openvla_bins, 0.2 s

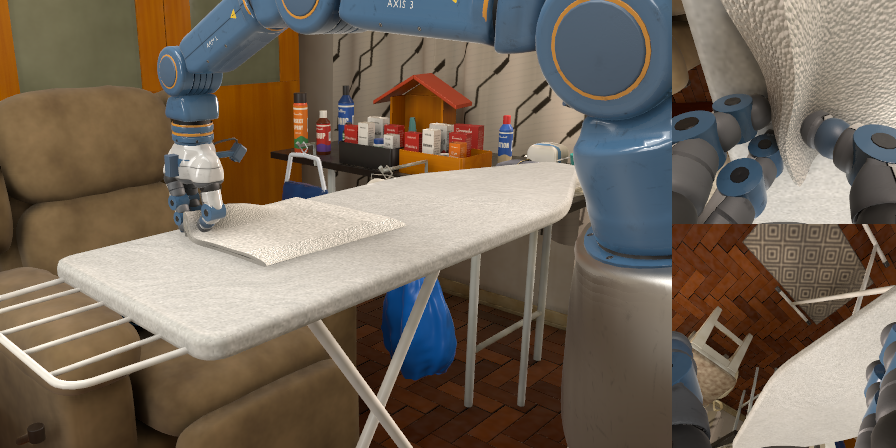R 400 -179 921, 1 96 28, -100 1 0, 115, tips 0 -72 116, 15 70 117, -15 70 117. L -212 -11 1021, -2 95 31, 71 24 -67, 11, tips 0 22 114, 15 -16 115, -15 -7 119. Camera 1179, -1 -96 -28

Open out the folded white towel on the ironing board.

128 128 128 128 128 128 255 128 128 128 128 128 128 128 128 128 105 128 124 139 124 140 0 128 128 128 128 128 128 128 128 128
